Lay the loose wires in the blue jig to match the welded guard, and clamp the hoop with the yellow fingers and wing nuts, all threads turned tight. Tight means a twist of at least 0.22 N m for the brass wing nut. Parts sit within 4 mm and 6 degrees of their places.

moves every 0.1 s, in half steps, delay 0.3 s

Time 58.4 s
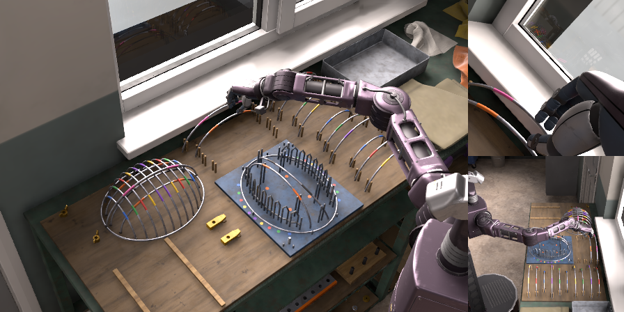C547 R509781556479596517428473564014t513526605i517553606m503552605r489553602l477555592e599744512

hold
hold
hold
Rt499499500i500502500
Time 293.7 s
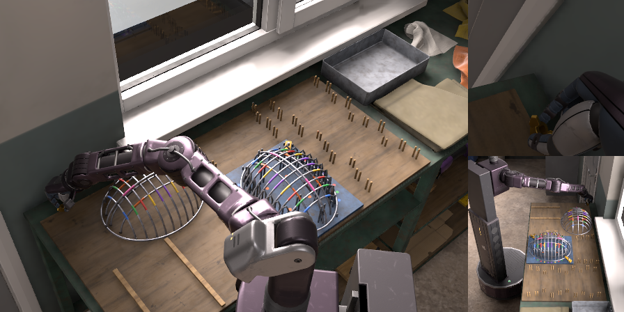C547 R400806486500600500408500540005t513527605i513553605m505537557r491534550l482534545e482736462

hold
R503472497
R501442496
R501406496
R503390497
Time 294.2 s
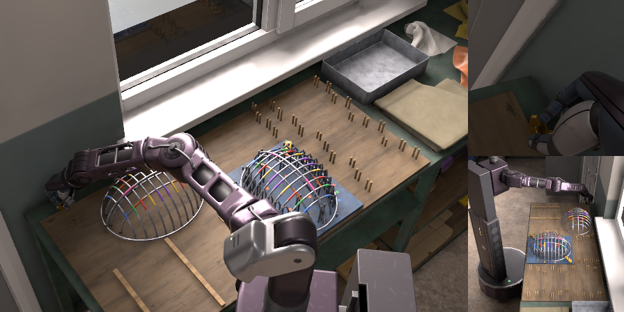C547 R400805486500600500408500540005t513527605i513553605m505537557r491534550l482534545e483735463

R503398497t501506498i501494498
R503424497t501507498i501493498m500500499l500500499e513468506
R503460497t500506498i500494498r500501499e506482502
R501484498t500505499i500495499e503492500
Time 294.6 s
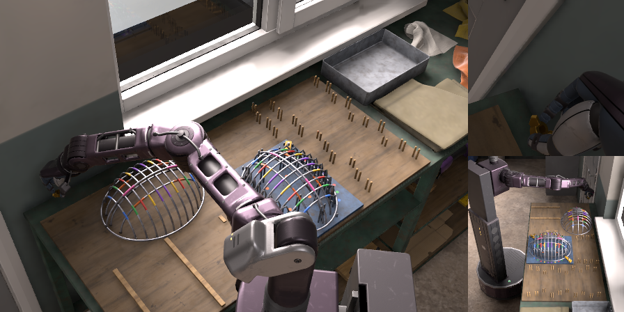C547 R400787485500600500408500540005t513527605i513553605m505537556r491534550l482534545e487726466

Re498498499
hold
Rr500500501l500500501
B499498498
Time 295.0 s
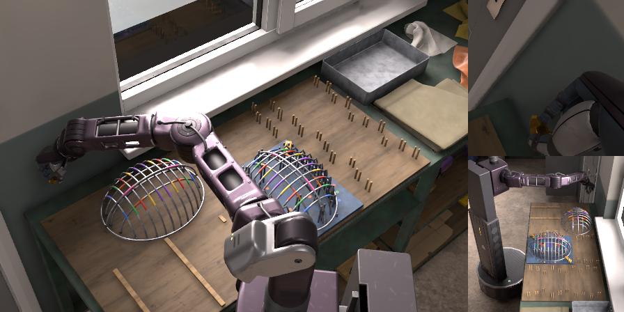C547 R400780485500600500408500540005t513527604i513552605m505537556r491535549l482534545e487723466

B495493493
B488486486
B481477479
B475470472
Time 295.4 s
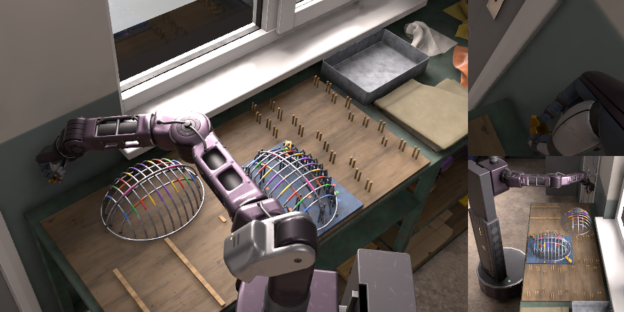C547 R401780486500600500408500540005t513527605i513552606m505537556r491535550l482534545e489723467

B470464465
B465458459
B461454455
B457450451
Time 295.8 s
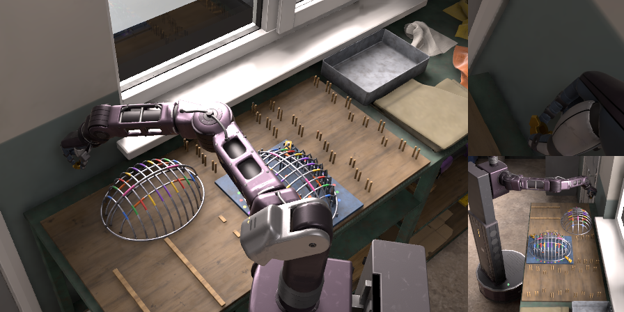C547 R420780505500600500411500546005t513527605i513552606m505537556r491535550l482534546e509723482

B455447448
B454446448
B453446447
B454447447
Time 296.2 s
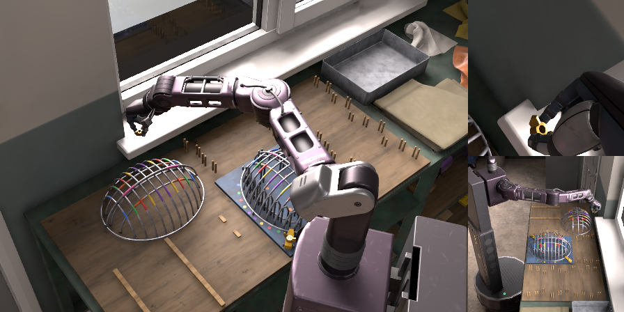C547 R460780536500600500418500558005t513527605i513552606m505537556r491535550l482534546e546723502

R502496494502500501500 B456449449
B458451452
B462455456
B467460462
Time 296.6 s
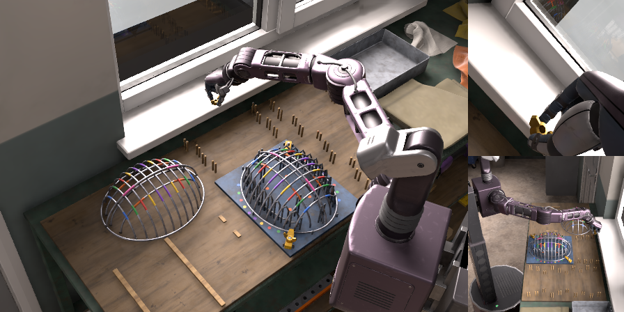C547 R510780566500600500428500570005t513527605i513552606m505537556r491535550l482534546e590723519

B473466468
B478473474
B484481481
B490488488
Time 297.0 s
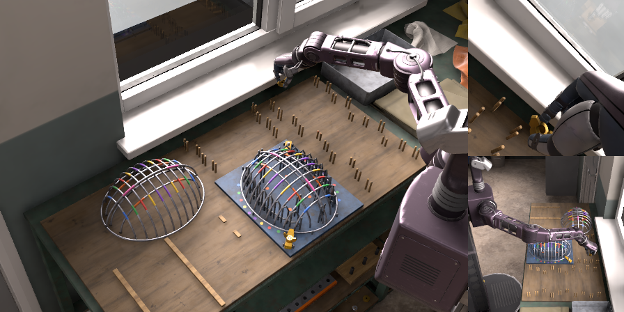C547 R554780584499600500437499578005t513527605i513552606m505537556r491535550l482534546e625723527

hold
hold
hold
hold
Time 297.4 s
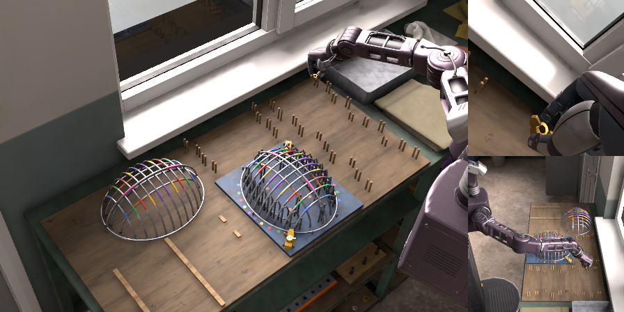C547 R572779589499600500441499581005t513527605i513552606m505537556r491535550l482534546e637723529

hold
hold
hold
hold
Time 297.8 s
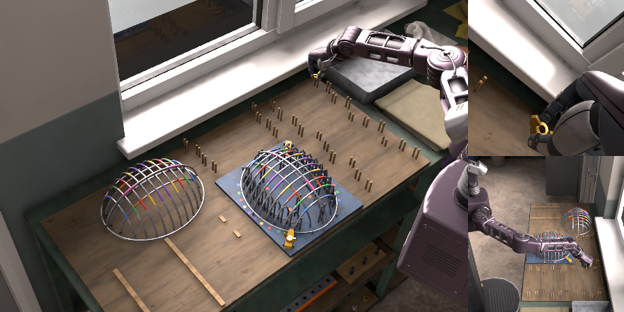C547 R571780589500600500441500581005t513527605i513552606m505537556r491535550l482534546e637723529

R488498474500508500500
R476498447502516501500
R460498413503526500500
R448500390503534500500t501506498i501493498
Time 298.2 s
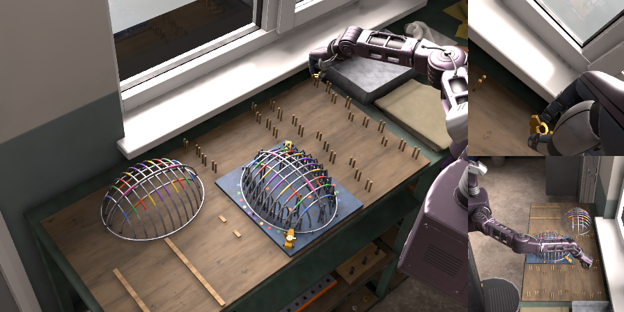C547 R571780589500600500441500581005t513527605i513552606m505537556r491535550l482534546e637723529

R438500374503540500500t501508498i501492498r500500499l501500499
R437504372502540501500t501509497i501491497m500501499r500500498e439484496
R438518374502540501500t501510497i502490496m500501498l500501498e418488492
R447536389501536498500t501511497i502489496r500501498e408488486
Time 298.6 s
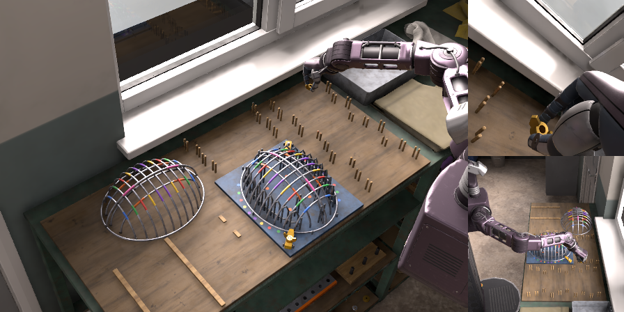C547 R563780572500600502458498591005t513527605i513552605m505537556r491535550l482534546e635720528

R464574424500524497500i502489496m500500498e422516488
R484602466500510500500t501512496l500500499e450542492
R499600492e470550496
R504574498
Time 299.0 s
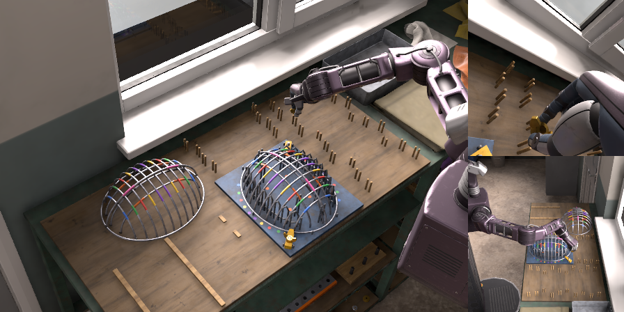C547 R551785549500600504482496598004t513528604i513551605m505538554r492536548l482535544e618719526

R503538497500500500500
Rt501509497i501491497r500500499
Rt501505499i500495499
Rt501504499i500496499m500500502r500500501l501500501
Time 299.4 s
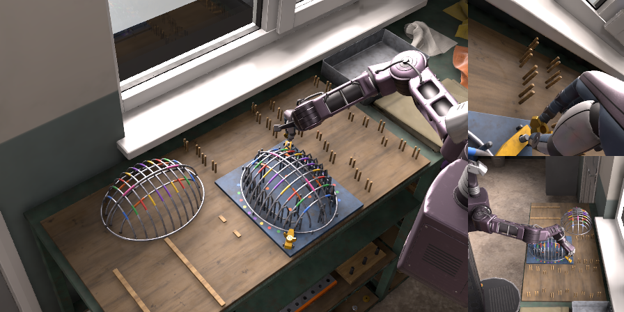C547 R551803547500600503485497599004t513528604i514551605m505538553r492536547l481535543e614727526

Rt501505499r500499502
R498498499m500500503l501499502
R497498497
hold
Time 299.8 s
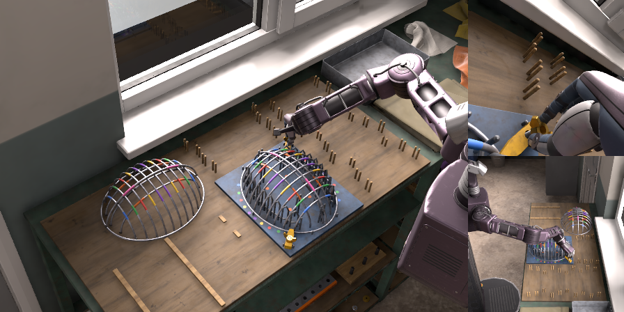C547 R550804547500600503485497599005t513527605i513552605m505537553r492536548l482535543e614727526

R498500496
R500502497
R500504497
R501506498
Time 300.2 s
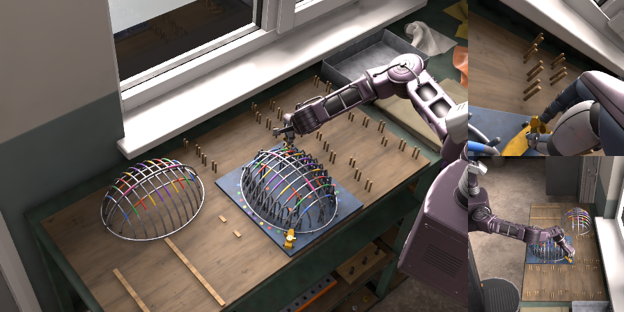C547 R550804547500600503485497599005t513527605i513552605m505537556r492535549l482534545e613728525

R501508498
R501506498
R500506497
hold
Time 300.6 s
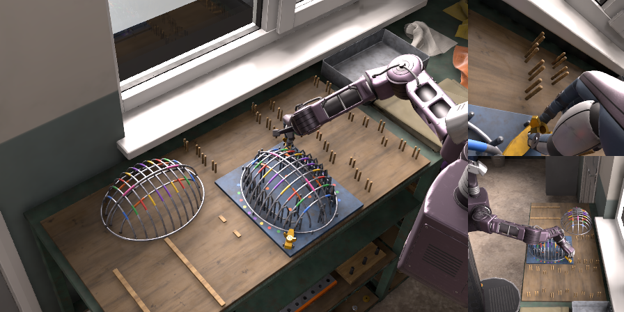C547 R550805547500600503485497599005t513527605i513552605m505537556r492535549l482534545e613729525

Rt500505499i501495499r500500501l500500501
hold
hold
R503496500497500500500t500503499i500497499
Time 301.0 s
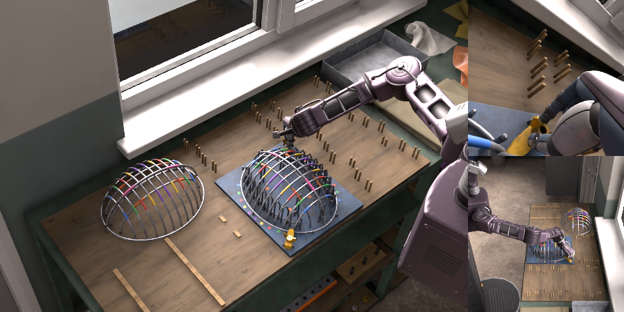C547 R550806547500600503485497599004t513527605i513552605m505537556r492535549l482534545e613729525

R502494501494496501500t500500499i499500500r500500499l500500499
R493494502494480501500t500498500i500502500
R483494504497458500500t500497500i500505500
R475494505500440500500t500490500i500511500m500500501r500500501l500500501
R470496509500430500500t500488499m500499503r500500503l501499502e515490504
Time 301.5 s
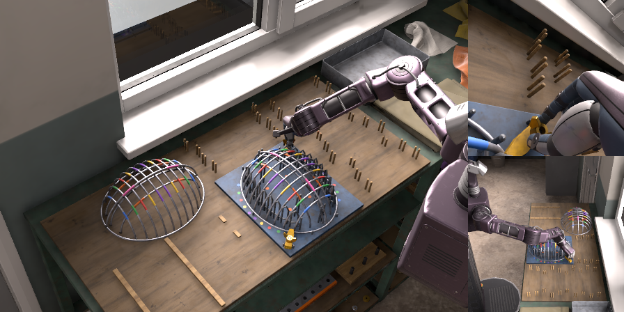C547 R550806547500600501483499598006t513526605i513552605m505537556r492535550l482534545e614729526

R470496511500426500500m500499504l501498503e517498504
R474498512500426500500t500497500m500500504r500500503e517508504
R483500512499428502500i500501500m500500503l500500501
R489500514499432502500t499503500m500500502r500500502l500500501
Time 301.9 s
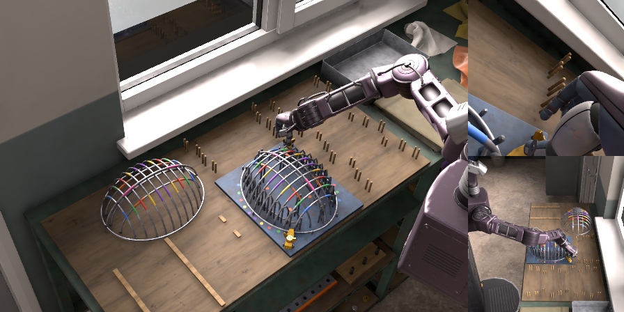C547 R545805549501600500444500583021t513516604i513562605m505537558r492535551l482533546e617728526

R499498517500454503500t498506500l500500501
R511498522t494508500m500500501l500500501e519508502
R521500515t492507499r500499501l500500501e525510505
R528502507t492504499e530506504
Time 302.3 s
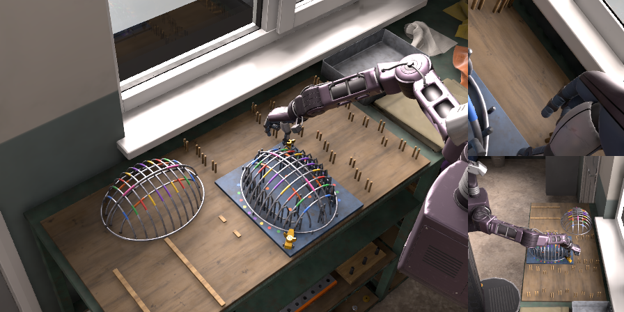C547 R541805551501600499412501548027t519510605i513563605m505537561r492535554l482532548e619728527

R528502497t493501499
R527502489t494498500r500500501l500501501
R522500482t495496500
R518500476t497495501
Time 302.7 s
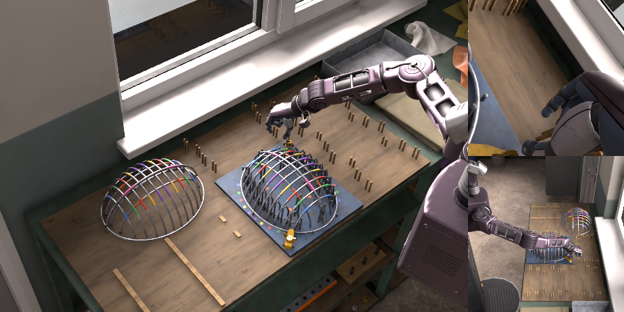C547 R545805554499600500410500544018t514520604i513563605m505537562r492534555l482532549e623730528

R509500471t499493501
R501500470t502493501
R492500472t504493501
R486500476
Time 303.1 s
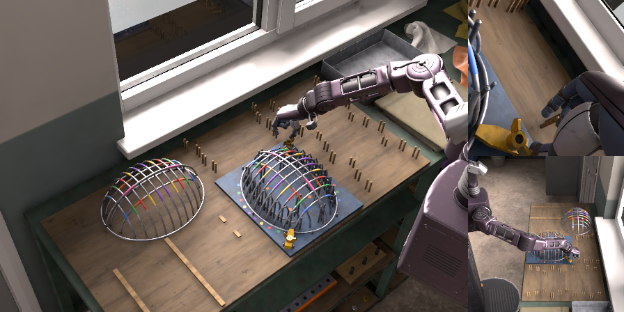C547 R548805551500600500410500544018t507520604i513563605m505537562r492534556l482533550e628729528

R480500481t506495501
R475498487t507497500
R473498496t508500500
R472498503t509503500
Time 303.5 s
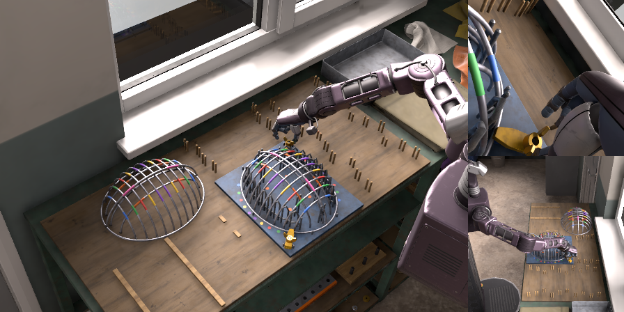C547 R547805547500600500410500544025t507513604i513563605m505537562r492534556l482533550e626730528

R477498512t508506500
R482498519t506508500e475494495
R491498524t503510500e484498497
R498498524t500511499e493502499
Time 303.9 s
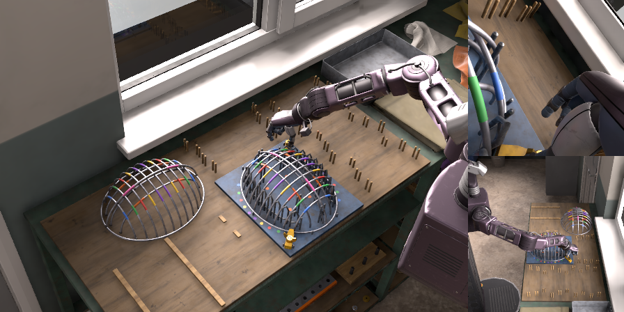C547 R543806547500600499410500544031t513507605i513563605m505537562r492534556l482533550e622730527

R508500522t497511499e502504501
R516498521t495508499
R523496513t494506500
R526498506t493503500
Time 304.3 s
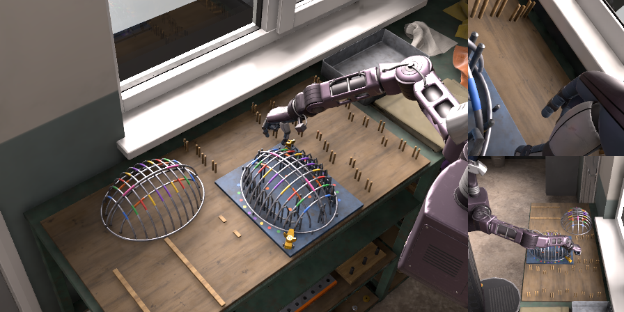C547 R541806551500600499410500544024t519514604i513563605m505537562r492534556l482533550e620730527

R525500498t492500500
R526500490t492497500
R524500484t492495500
R519500480t494493500
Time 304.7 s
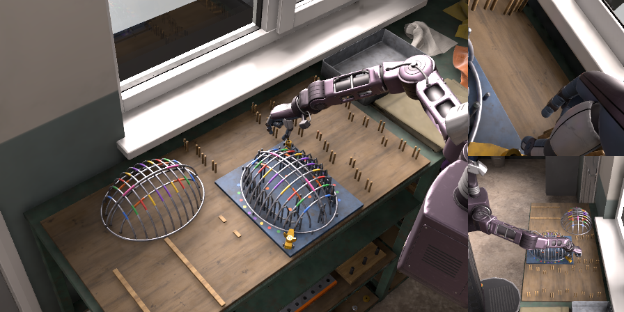C547 R545805554500600500410500544015t517522604i513563605m505537562r492534556l482533550e623729528

R510502475t496490501
R503502471t498489501
R493500471t500488501
R485500474t503491501
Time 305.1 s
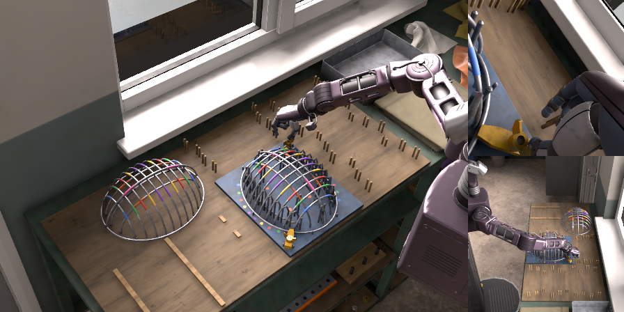C547 R548805551500600500410500544014t509523603i513563605m505537562r492534556l482533550e627729528

R477500481t505493501
R476498488t507497501
R474498497t508500501
R473498504t509503501
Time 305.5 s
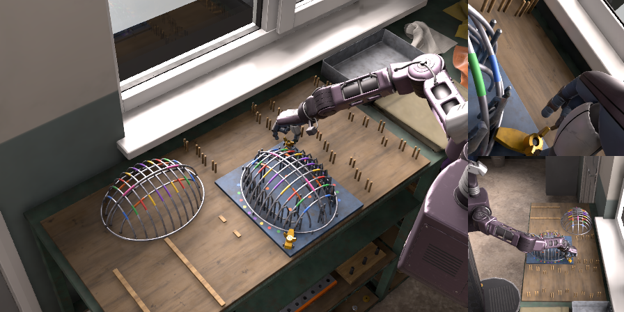C547 R547806547500600500410500544026t506511604i513563605m505537562r492534556l482533550e626730528

R477498512t508506500
R483498517t506510500e480498496
R490498515t504512500e484494497
R495498506t501513499e493498499
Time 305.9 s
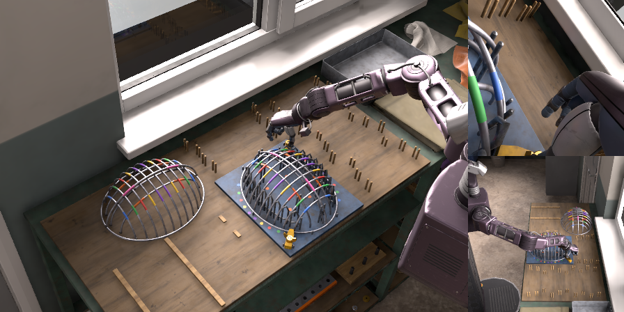C547 R542806547500600499410500544033t512505605i513563605m505537562r492534556l482533550e621730527

Rt498512499
Rt497509499
Rt496506499
Rt495504499
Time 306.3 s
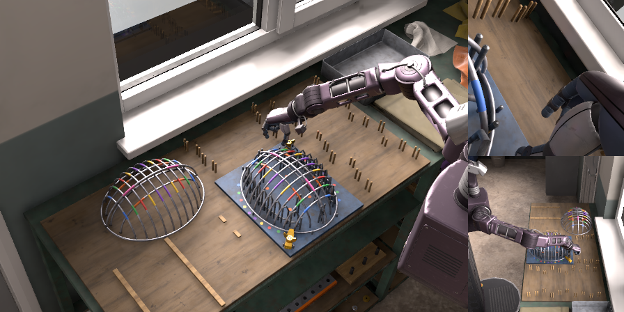C547 R540806549500600499410500544024t518514605i513563605m505537562r492534556l482533550e619730527

R500500503t495502500
R502500507t495500500
R505500512t495499500
R509500515t495498500
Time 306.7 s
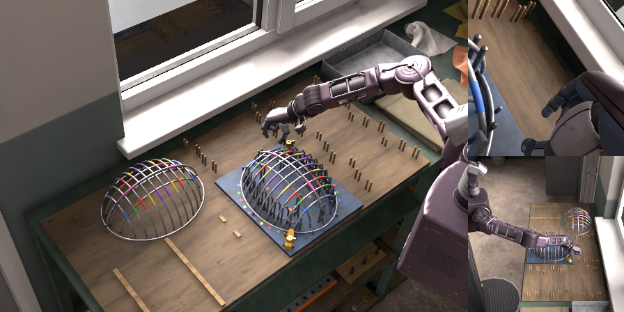C547 R540806550500600500410500544017t516520604i513563605m505537562r492534556l482533550e619730527

R513498516t495497500
R518498512t496497500
R522498508t496497500
R526500500t496496500
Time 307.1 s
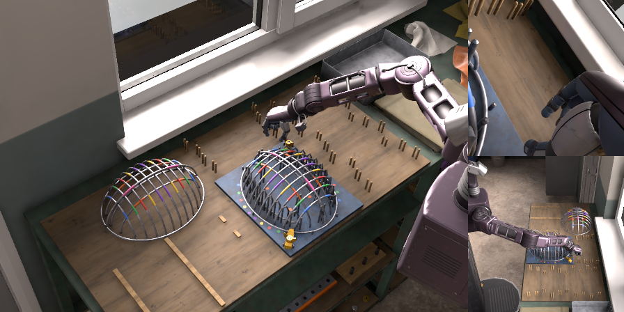C547 R541806552500600499410500544019t513519604i513563605m505537562r492534556l482533550e620730527

R525500495t496495500
R524500486
R519500480t498494501
R513500475t500494501
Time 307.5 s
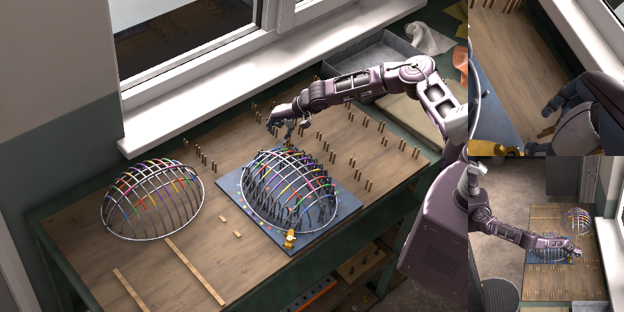C547 R545806554500600500410500545019t512518604i513563605m505537562r492534556l482533550e624730528

R504498473t502495501
R497498472t503496500
R490498474t505497500
R485498477e486496499
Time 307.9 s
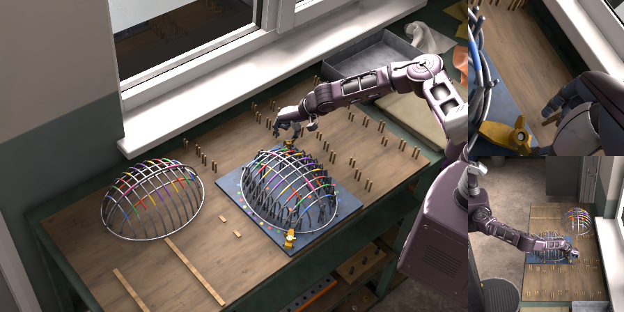C547 R549806551500600500410500544023t508515604i513563605m505537562r492534556l482533550e627729528

R478498482t506499501
R475498490t507500501
R474498497t507502500
R476498504t507505500
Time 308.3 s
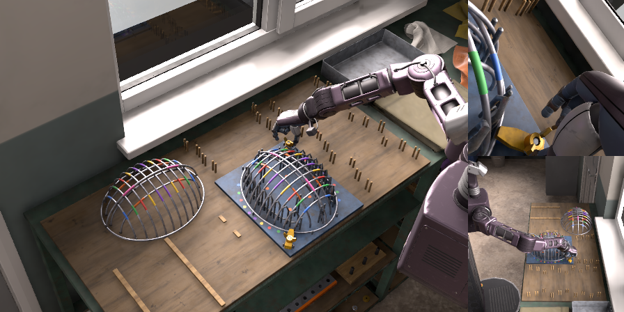C547 R547806547500600500410500544026t509512604i513563605m505537562r492534556l482533550e625729528

R478498511t505507500
R482498516t504508500
R488496521t502509499
R497496523t499509499
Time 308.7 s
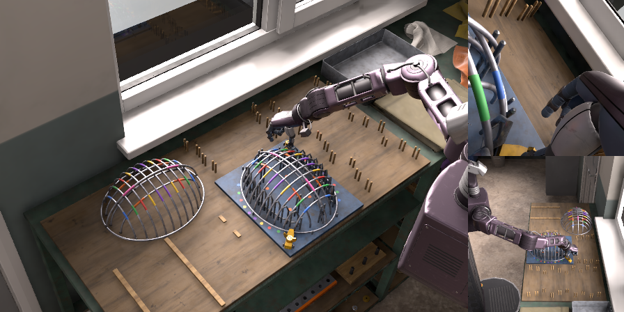C547 R543806547500600499410500544029t514508605i513563605m505537562r492534556l482533550e621730527

R505498522t497509499
R512500520t496507499
R519500515t495505499
R524500509t494503499
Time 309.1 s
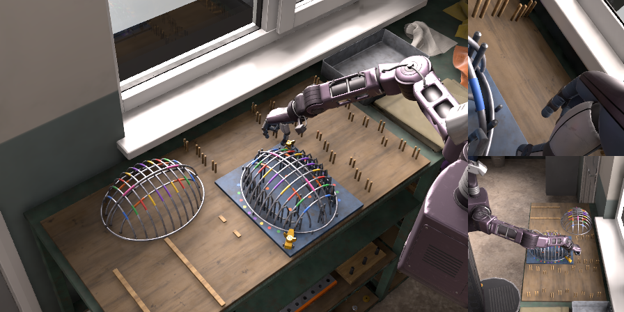C547 R541806551500600499410500544023t518514604i513563605m505537562r492534556l482533550e619730527

R527500502t493500500
R527500496t493498500
R525500489t493496501
R520502483t494494501e519492502
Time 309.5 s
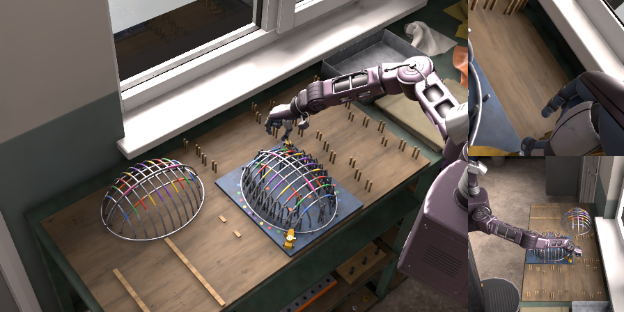C547 R544806554500600499410500544016t516521603i513563605m505537562r492534556l482533550e622730527

R515502476t495492501e514490501
R510502472t497491501
R503502471t499490501
R495502472t502490501
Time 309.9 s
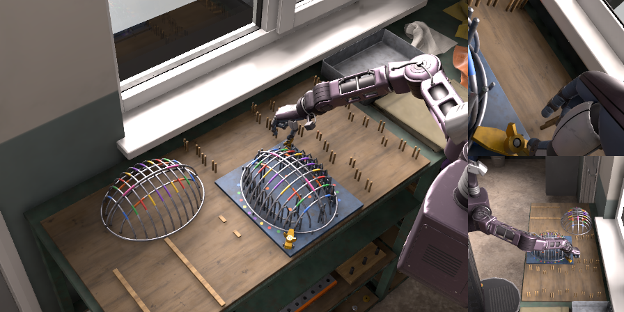C547 R548806552499600500410500545016t510522604i513563605m505537562r492534556l482533550e626729528

R486500476t504492500
R480500481t505495500
R476498488t507497500
R475498492t508500501
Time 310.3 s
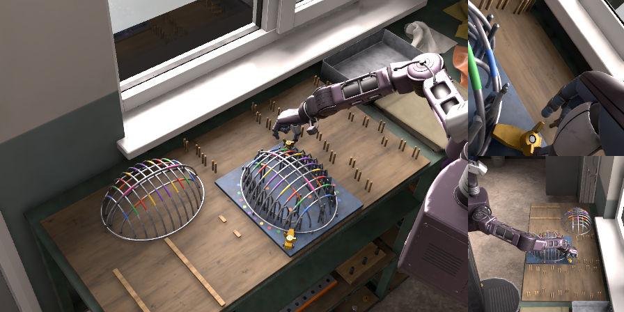C547 R548806548500600500410500544024t506514604i513563605m505537562r492534556l482533550e626729528

R476498501t508503501
R476498507t508507501
R481498513t506509500
R489498514t504512500
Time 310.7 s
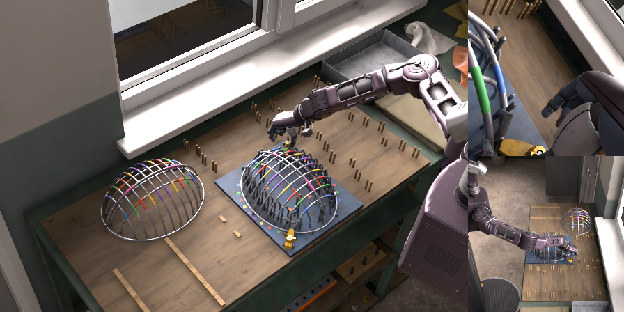C547 R544806547500600500410500544031t510506604i513563605m505537562r492534556l482533550e622730527

R494498511t501512499
Rt499512499
Rt497510499
Rt496509499
